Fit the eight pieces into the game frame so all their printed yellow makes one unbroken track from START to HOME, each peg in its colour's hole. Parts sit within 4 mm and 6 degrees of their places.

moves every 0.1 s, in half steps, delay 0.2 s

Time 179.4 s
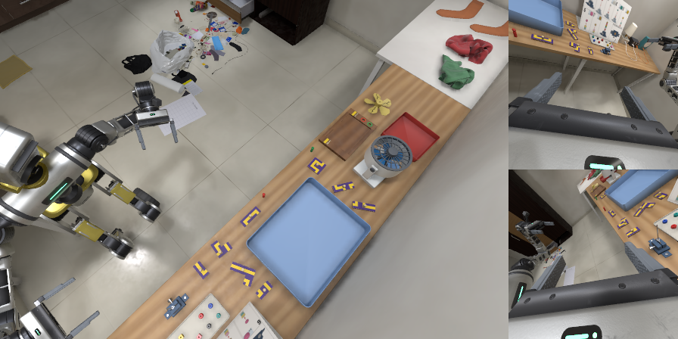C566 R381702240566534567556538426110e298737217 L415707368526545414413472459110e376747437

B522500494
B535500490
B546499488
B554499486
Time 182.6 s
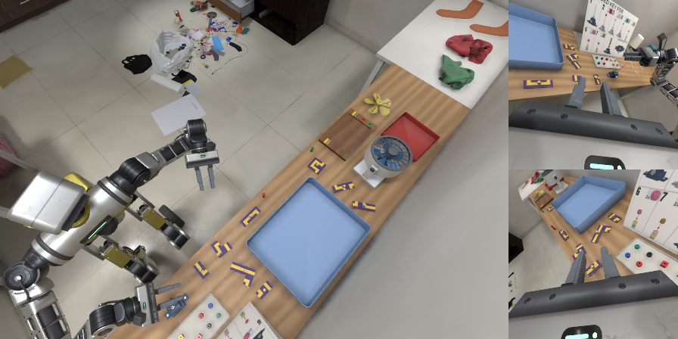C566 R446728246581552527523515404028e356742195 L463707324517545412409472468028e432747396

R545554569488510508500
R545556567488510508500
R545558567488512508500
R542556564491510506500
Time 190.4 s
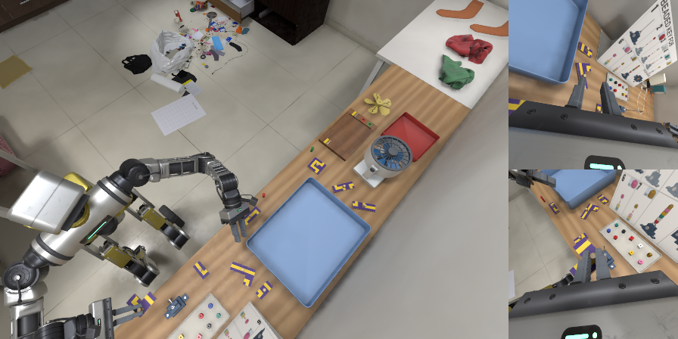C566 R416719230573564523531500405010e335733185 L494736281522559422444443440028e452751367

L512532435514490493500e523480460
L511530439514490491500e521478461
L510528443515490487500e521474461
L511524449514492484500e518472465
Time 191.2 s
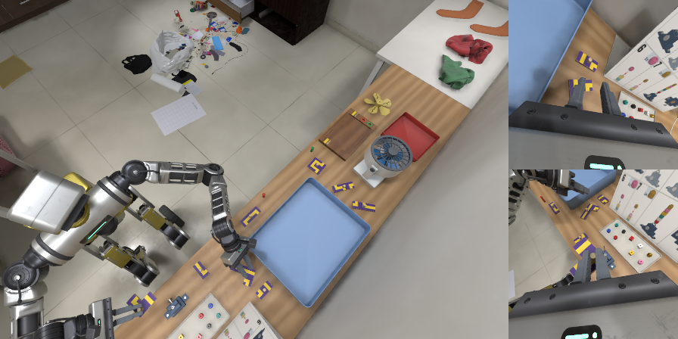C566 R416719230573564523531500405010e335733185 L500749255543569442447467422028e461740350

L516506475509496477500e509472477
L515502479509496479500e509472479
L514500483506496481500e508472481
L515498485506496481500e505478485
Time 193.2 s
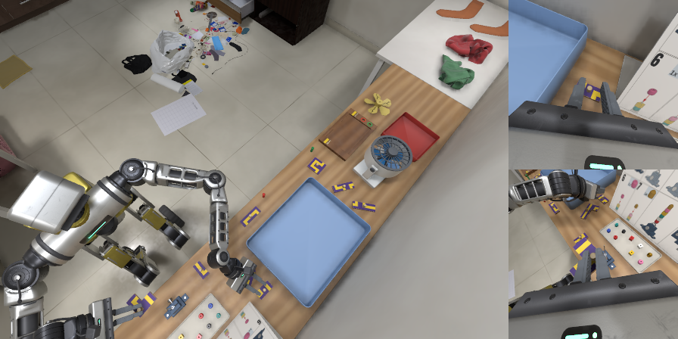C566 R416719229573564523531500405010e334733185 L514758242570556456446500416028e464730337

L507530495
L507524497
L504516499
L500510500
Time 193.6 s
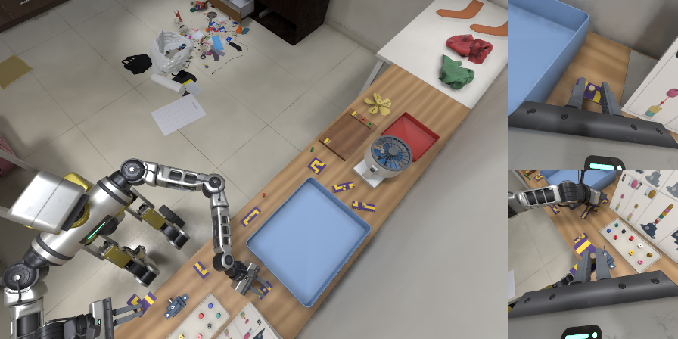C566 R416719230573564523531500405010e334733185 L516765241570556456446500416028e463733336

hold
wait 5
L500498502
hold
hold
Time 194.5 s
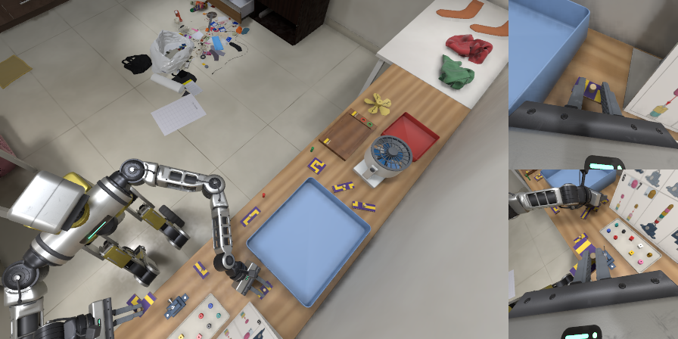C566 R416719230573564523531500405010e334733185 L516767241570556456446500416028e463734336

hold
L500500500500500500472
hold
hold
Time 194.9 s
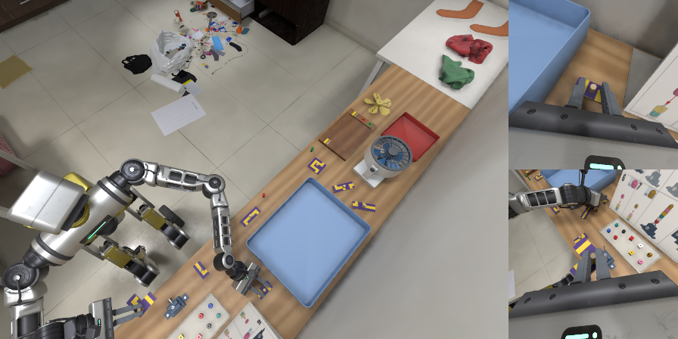C566 R416719230573564523531500405010e334733185 L516766241570556455446500416011e463734336

hold
L500498500
L500492500
L500478500
L500462500
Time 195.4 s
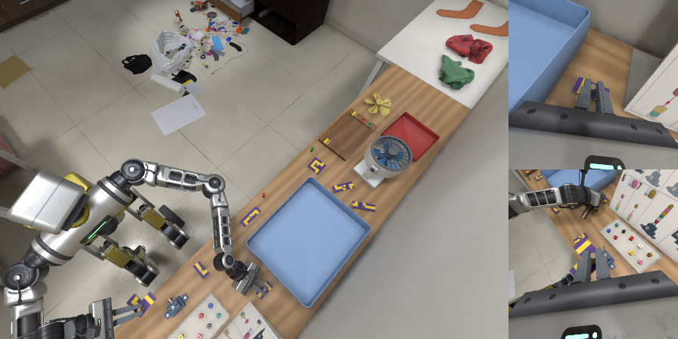C566 R416719230573564523531500405010e334733185 L516766241570556455446500416010e463734336

L492452500500504500500
L481450504500510500500e508472518
L464458507500518500500
L449468510500528500500
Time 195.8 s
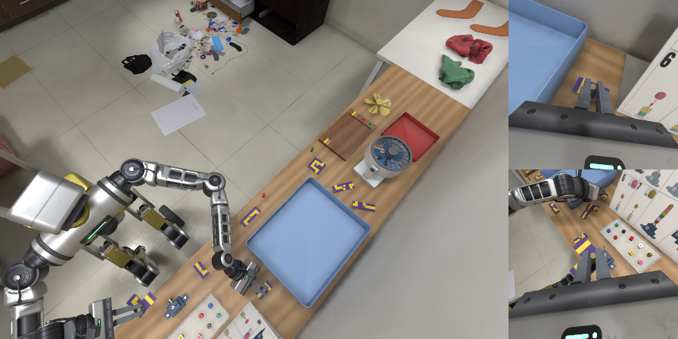C566 R416719229573564524531500405010e334733185 L513755242568556452442500419010e465729338

L439474509500534500500
L432478512500536500500
L430480512500536500500
L430482514500536500500
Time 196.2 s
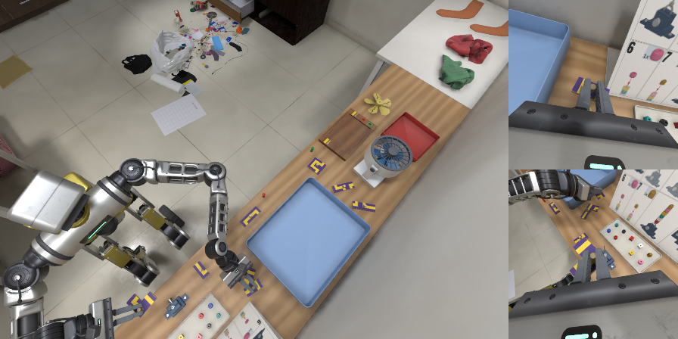C566 R416719229573564524531500405010e334733185 L499749244553555436423500436010e465726349

L430482514500536502500
L428486513502536502500
L428488513502536500500e495484534
Re504506501 L427488515500536500500e494482536
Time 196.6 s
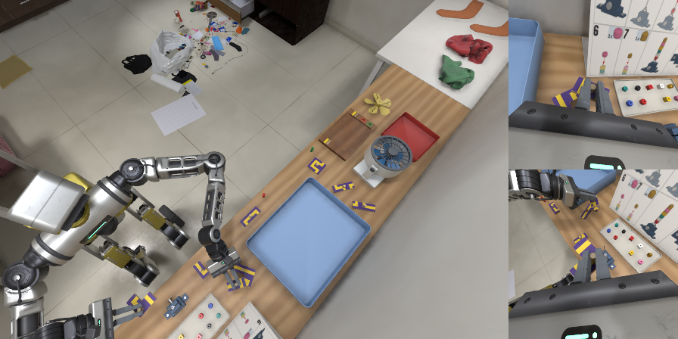C566 R416719230573564524531500405010e334733185 L483746246534556424409500459010e464724358

L427490517500536500500
L427490517500536500500
L427488517500536500500
L427490517500536500500
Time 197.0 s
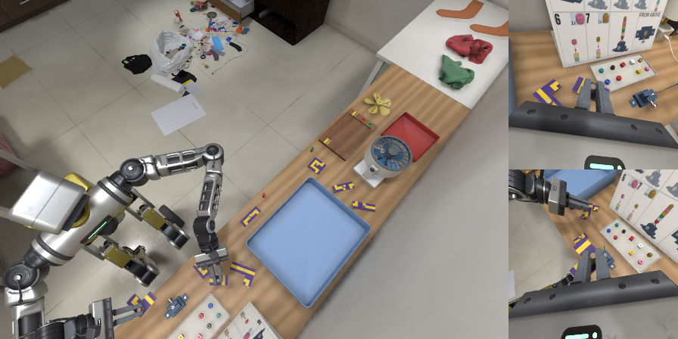C566 R416719229573564523531500405010e335734185 L468743249515556418402500482010e463721366

L425494517500536500500
L424496519500536500500
L426498521500536500500
L426500521502536500500
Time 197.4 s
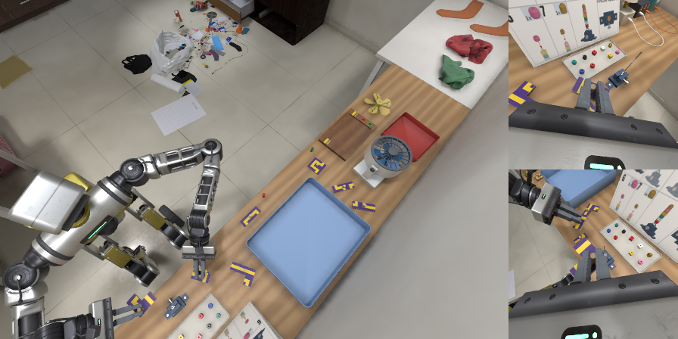C566 R416719230573564524531500405010e335734185 L452742253492556417400501510010e461720370

L428500519502536500500
L431500518500534500500e500500498
L443502517500528502500e500498498
L463500510500518500500
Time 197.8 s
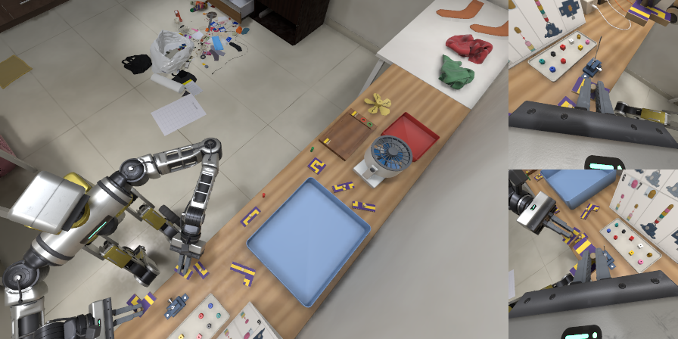C566 R416719230573564523531500405010e335734185 L434741258469556423408500538010e461721370

L478500506500510500500
hold
hold
L502500500500500500500
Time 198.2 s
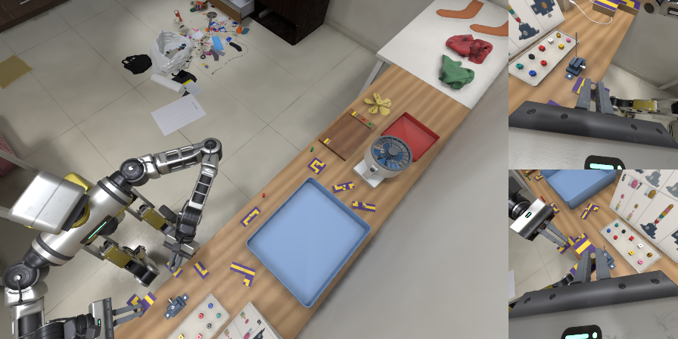C566 R416719229573564523531500405010e335734185 L430741259463556426410500544010e461721370

hold
L500500500
B499500502
B497500507
B495500514
B494500521
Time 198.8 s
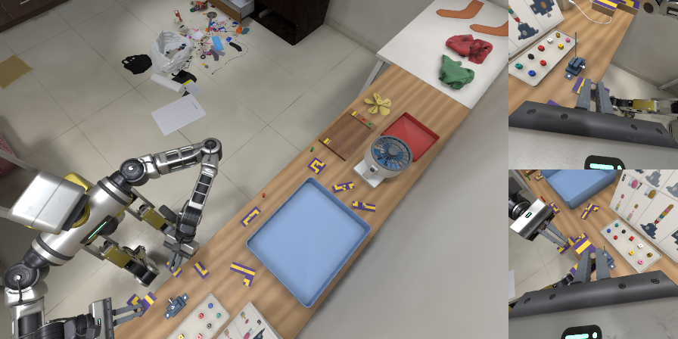C566 R416719230573564524531500405010e336734185 L430741259464556425410500544010e460721371

B492500529
L502500500 B489500536
B487499543
R500500502 L500500502 B485499549
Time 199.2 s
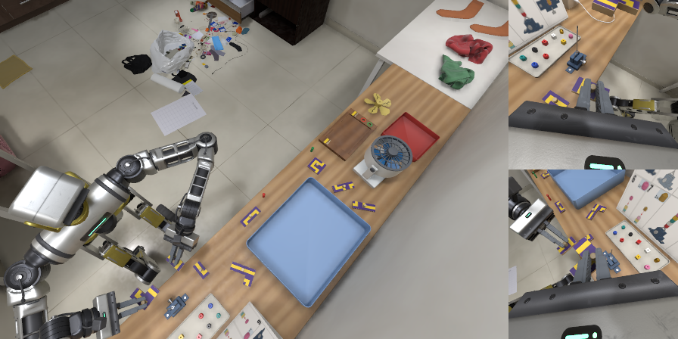C566 R419719237571564529538500408010e343734187 L431741267469556423407500537010e451721383

R502500500 B483499554
B482499559
B481499565
L500500500 B479499569
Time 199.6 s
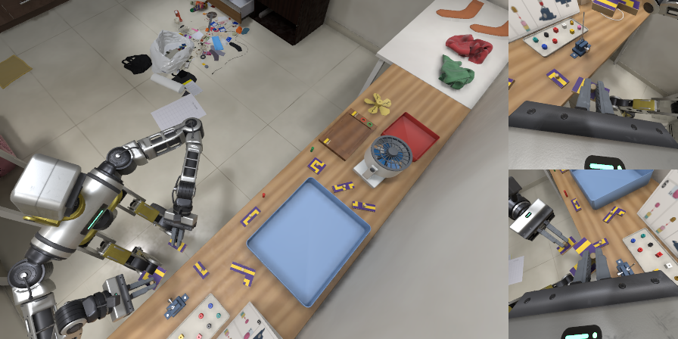C566 R424719256564564541554500416010e357734192 L430741288484556419402500519010e431721403

B478499573
B477498576
R500500500 B476498578
B476498580
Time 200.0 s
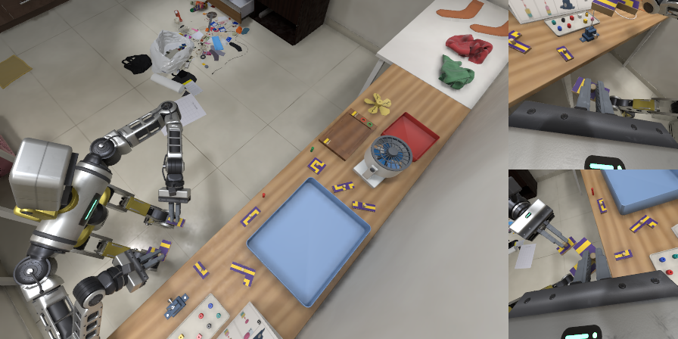C566 R426719280553565555572500430010e375734202 L424741312502556417400500497010e399721425

B476498581
R500500500 L500500500 B475498582
B475498582
B476498581
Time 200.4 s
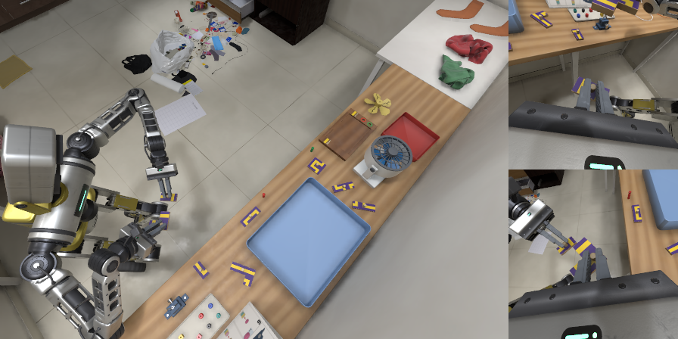C566 R421719306538565566587500450010e391734218 L411741337523556420404500472010e359721439

B477498579
B477499576
B477499573
B479499570
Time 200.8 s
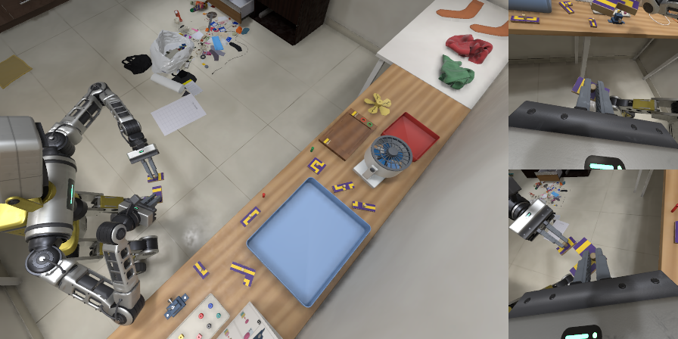C566 R411719326523565573596500470010e402734237 L395741355540556427412500452010e317721444

B480498566
B482499562
B483499557
R500500500 B485499551
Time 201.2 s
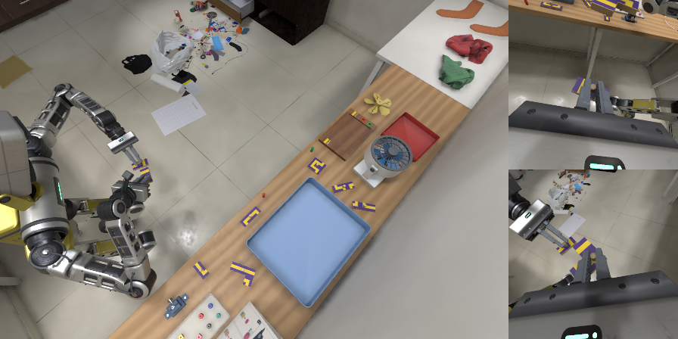C566 R396719346505564576600500494010e408734254 L374741370556556439426500433010e282721439

B486499544
R500500498 B488500537
B491500531
L502500500 B493500524
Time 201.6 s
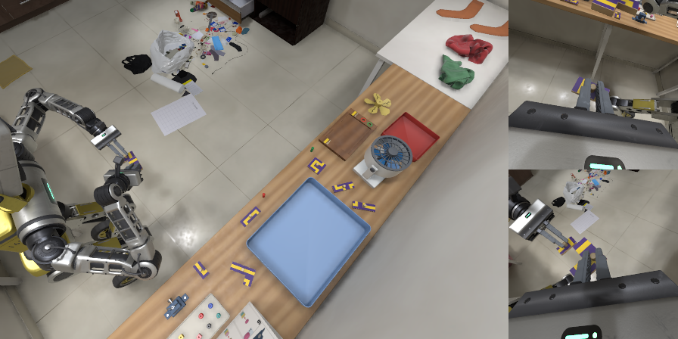C566 R385719356494564576600500508010e410734267 L360741376564556447436500423010e258721432

B495500517
R500500498 L500500498 B497500510
hold
hold
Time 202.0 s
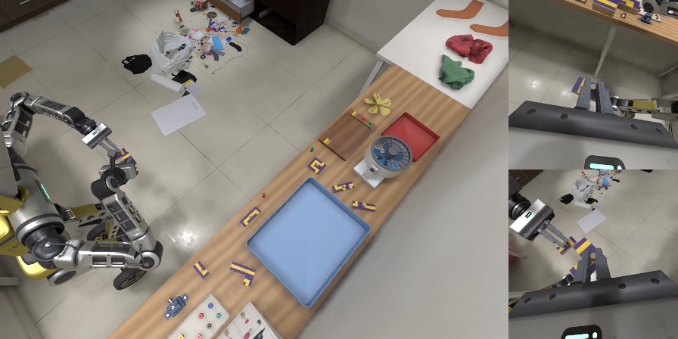C566 R380719359490564576599500513010e410734272 L354741378567556451441500420010e250721428

hold
B502500501
B506500501
B511500500
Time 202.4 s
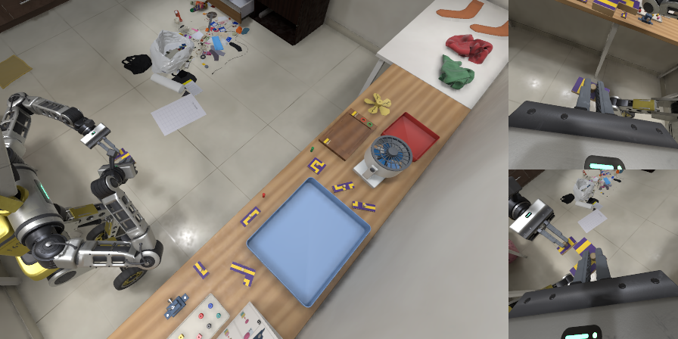C566 R380719359490564576599500514010e410734272 L354741378567556451441500420010e250721428

B516500500
B521500500
B526500500
B531500500
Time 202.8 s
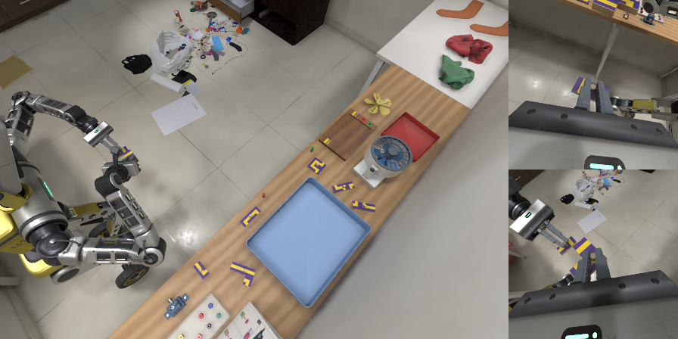C566 R385719364490564576599500514010e415734276 L359741383567556451441500419010e255721433

B535500501
B539500501
B544500500
B548500500
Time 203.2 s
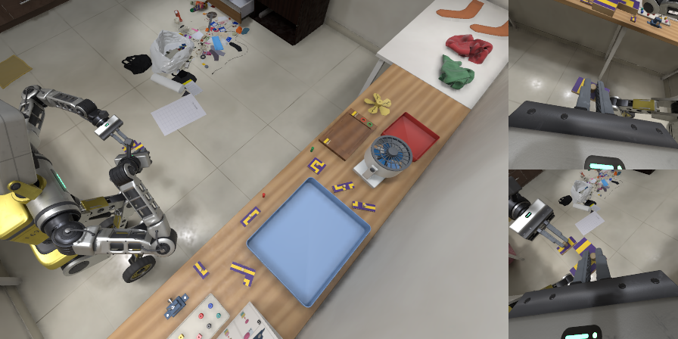C566 R397719374490564576599500514010e427734287 L370741393567556451441500419010e266721443

B551500501
B554500501
B558500500
B561500500
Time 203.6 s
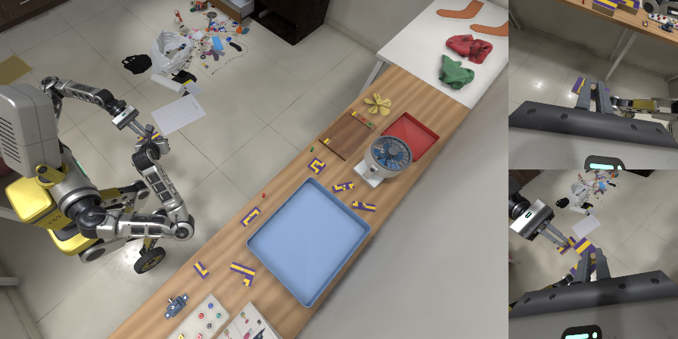C566 R411719387490564576599500514010e444734302 L385741406567556451441500419010e283721458

B564500501
B566500501
B568500501
B569500500
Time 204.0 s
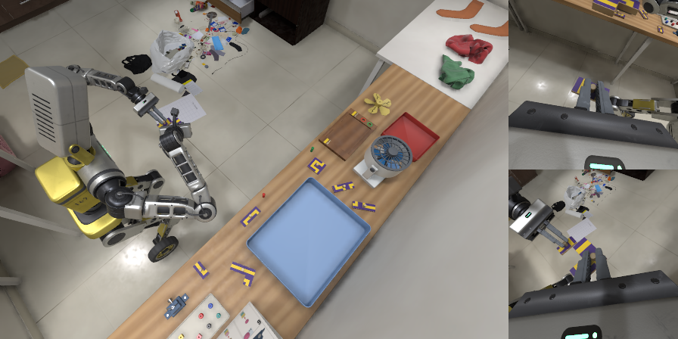C566 R435719408489564576599500514010e465734321 L408741427567556451441500419010e304721477

B571500500
B572500501
B572500501
B573500501
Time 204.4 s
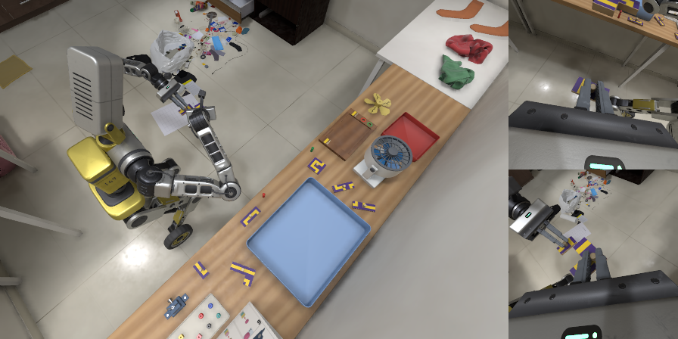C566 R458719430489564576599500514010e489734342 L432741449567556451441500419010e327721498

B573500501
B573500500
B572500500
B571500501
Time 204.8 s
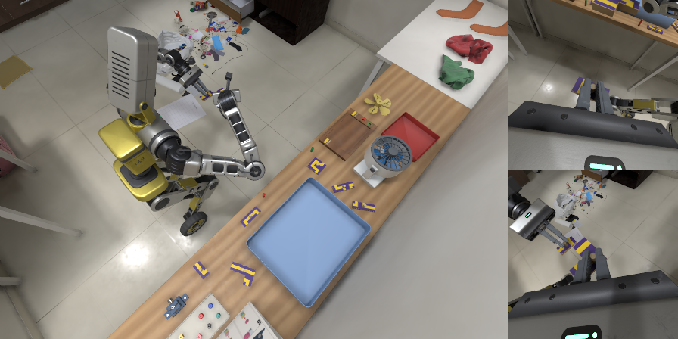C566 R479719449489565576599500515010e513734364 L453742468567556451441500419010e351721520

B569500501
B567500501
B565500500
B563500500
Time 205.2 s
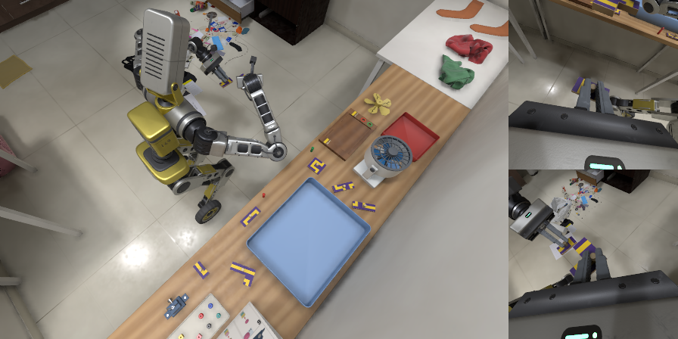C566 R505719473489564576599500515010e536734386 L479741492567556452442500419010e374721540

B561500501
B558500501
B555500500
B551500500
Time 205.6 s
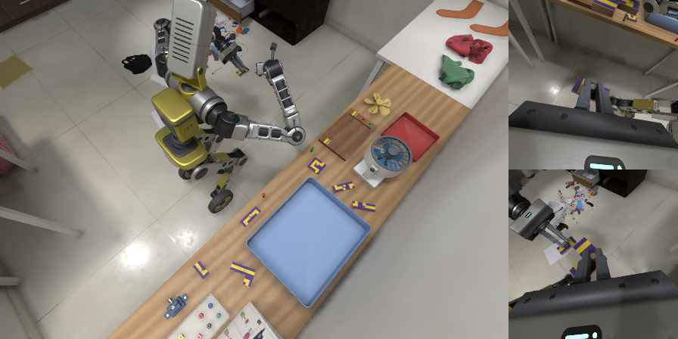C566 R523719489489564576599500515010e556734404 L496741508567556452442500419010e394721559

B547500501
B543500501
B539500500
B535500500
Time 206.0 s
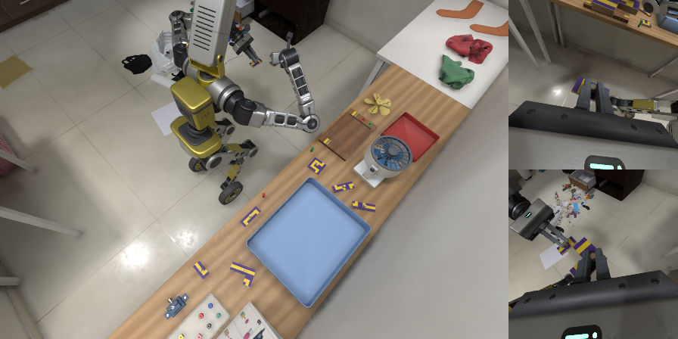C566 R539719504489564576599500515010e572734419 L513741523567556452442500419010e410721573

B530500500
B525500500
B520500500
B516500500
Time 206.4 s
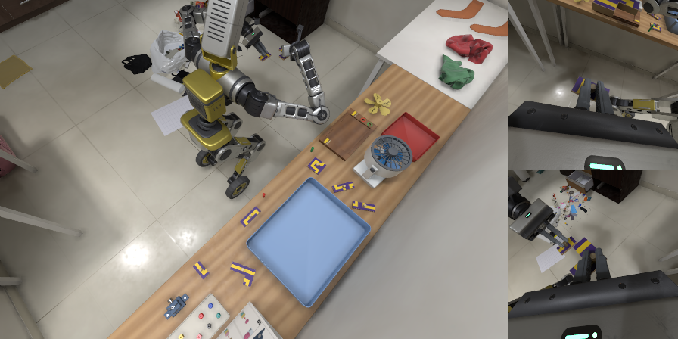C566 R550719514489565576599500515010e582734428 L524742533567556452442500419010e420721582

B511500500
B506500500
B502500499
B501500495
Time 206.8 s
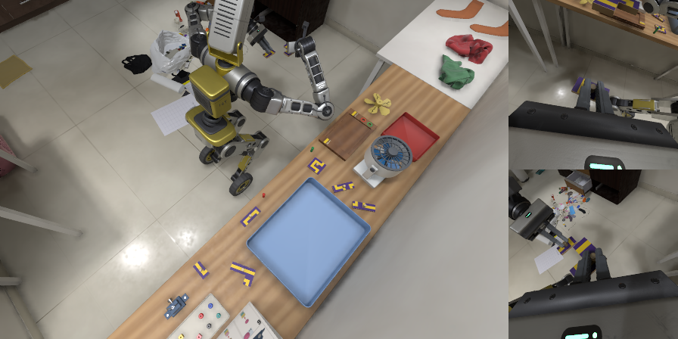C566 R555719519489564576599500515010e586734432 L529742537567556452442500419010e424721586

B503500488
B505500480
B506500473
B508500467
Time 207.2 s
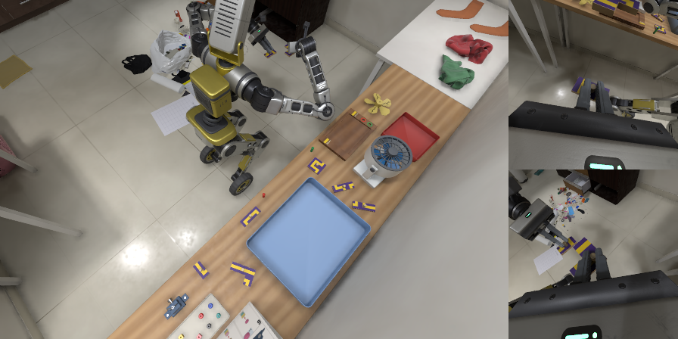C566 R557719517491564576599500512010e586734428 L531741536566556450440500420010e429721588

R500500498 B509500461
B510500455
L500500498 B512500450
B513499444
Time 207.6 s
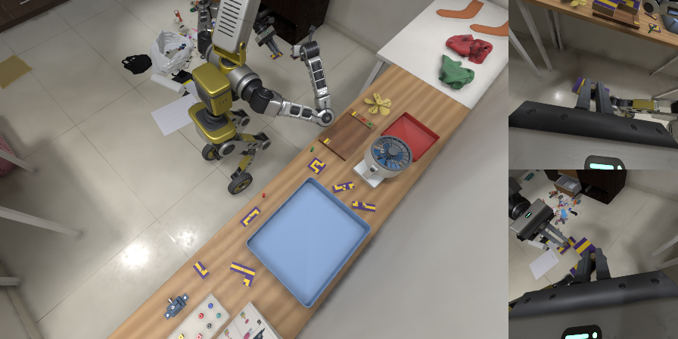C566 R566719508500564576600500500010e584734417 L543741530559556442430500429010e447721594

B514499439
R500500498 B515499435
B516499431
B517499427
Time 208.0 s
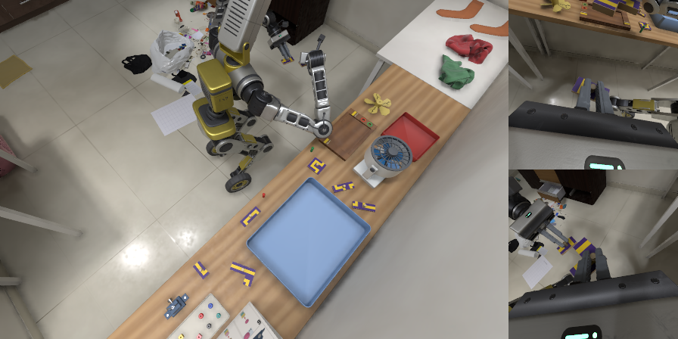C566 R576719494513564575599500484010e578734400 L557741520549556433420500441010e477721599

B517499424
B518499422
B518498420
L500500498 B519498418
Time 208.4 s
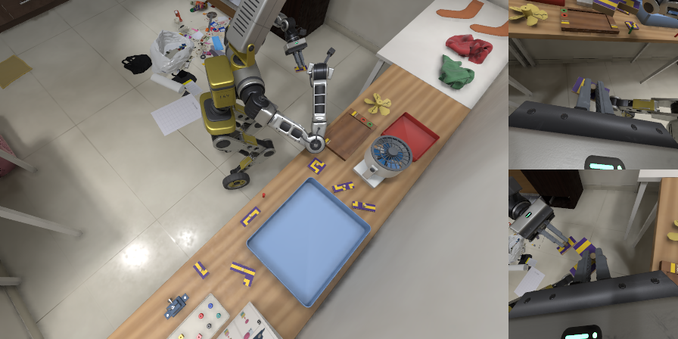C566 R587719473529564571592500462010e566734380 L574742503533556424408500461010e514721598

B519499418
B519499418
B518498419
B518498419
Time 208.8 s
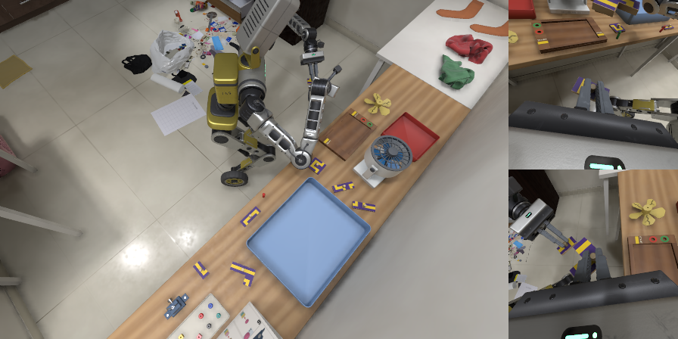C566 R592719448546564561580500440010e549734363 L587742480512556418401500485010e554721587

B518499421
B518499423
B517499426
B516499430
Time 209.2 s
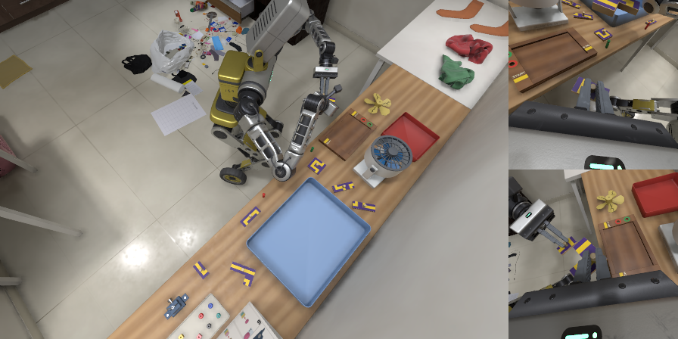C566 R591719422560564548562500422010e528734351 L594742454492556417400500510010e588721567

B515499434
B514499438
B513499442
B512500447
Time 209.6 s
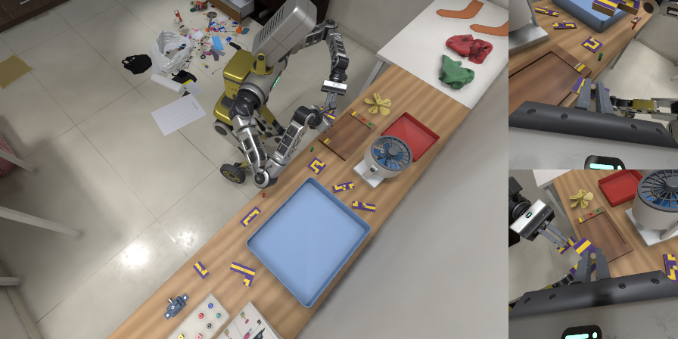C566 R584719399569564532542500409010e509734345 L594742429473556422406500533010e612721543

L502500500 B511500453
B510500459
B508499465
L500500502 B506500472
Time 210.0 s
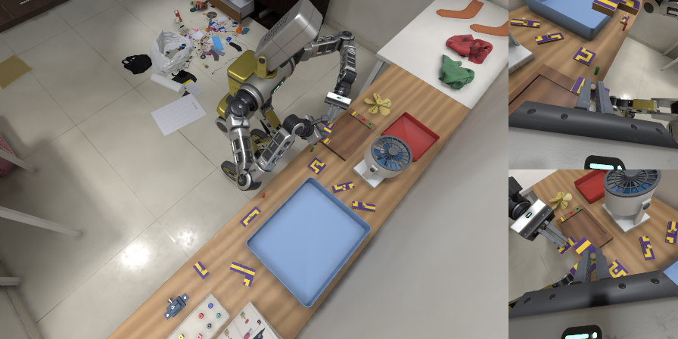C566 R577719385573564521528500404010e494734343 L592742414461556427412500547010e626721524

B505500478
R502500502 B504500485
R502500500 L502500500 B502500492
hold
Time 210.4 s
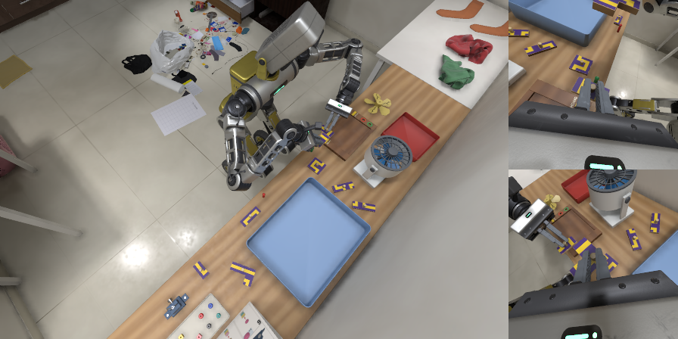C566 R573719379575564516521500402010e488734343 L590742407456556429415500553010e632721514

hold
hold
hold
L516502503
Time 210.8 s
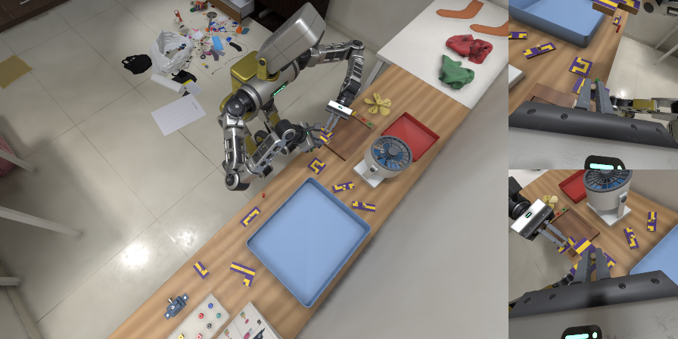C566 R573719379575564516521500402010e487734343 L590742407456556430415500553010e632721514

L535504508
L560510515
L584516520
L595520522
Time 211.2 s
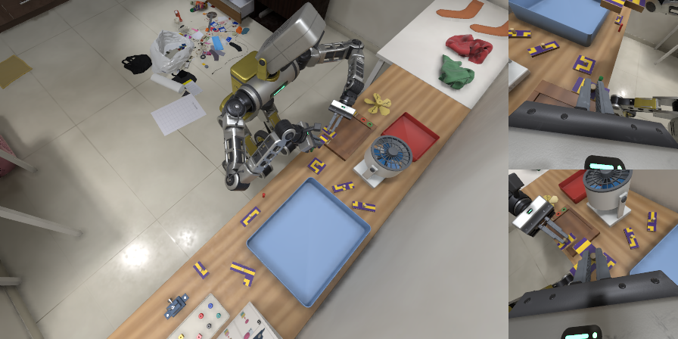C566 R573719379575564516521500402010e487734343 L598743408456556430415500553010e631721518

L597526523500502500500
L600532521
L596536520
L582538520
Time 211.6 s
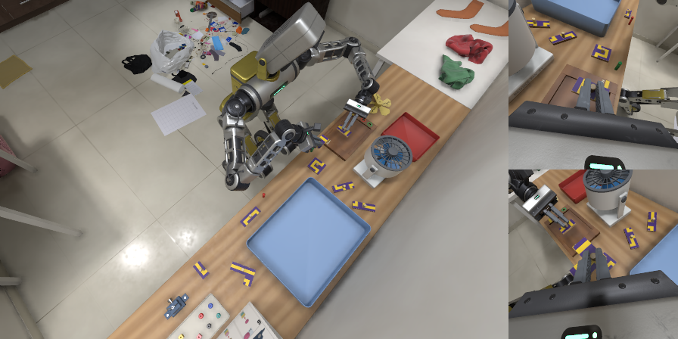C566 R573719379575564516521500402010e487734343 L622749415455556430416500554010e629723522

L565538514
L541534507
L518528504
L506520501
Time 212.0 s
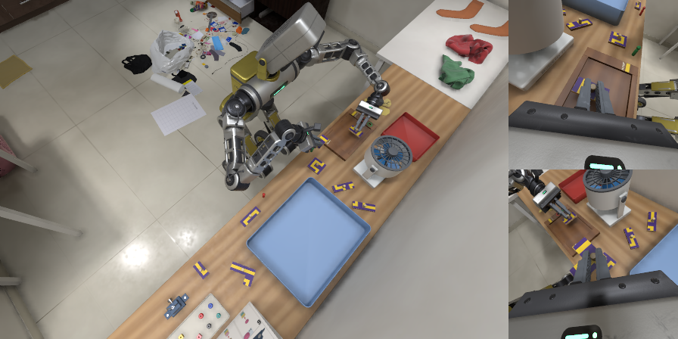C566 R573719379575564516521500402010e487734343 L634756417455556430416500554010e629726521

L502516500
L500510500
L500504500
hold
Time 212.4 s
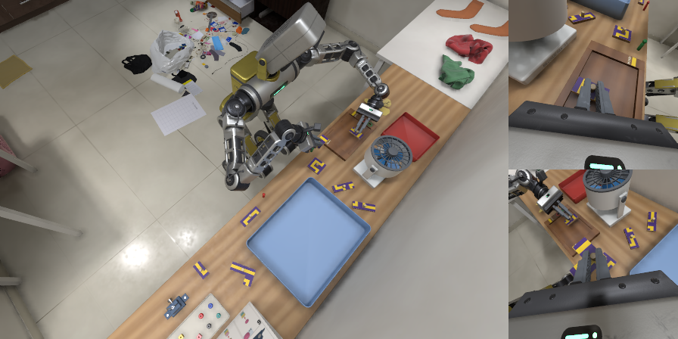C566 R573719379575564516521500402010e487734343 L634760418455556430416500554010e629727521

hold
L500500498
L502500498500498500500
hold
L502502500500498500500
L500504500
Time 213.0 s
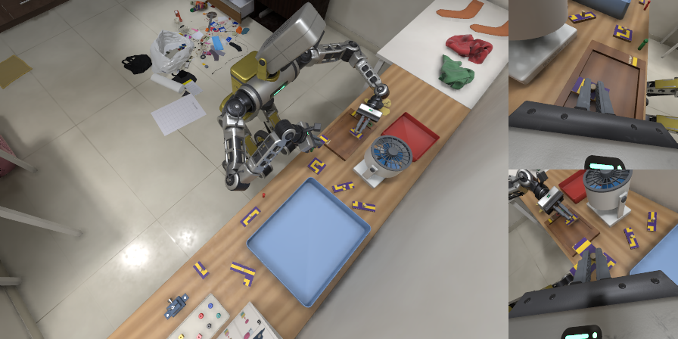C566 R573719379575564516521500402010e487734343 L635760418456556430415500553010e629727521

L500508500
L500510500
L500510500
L500508500
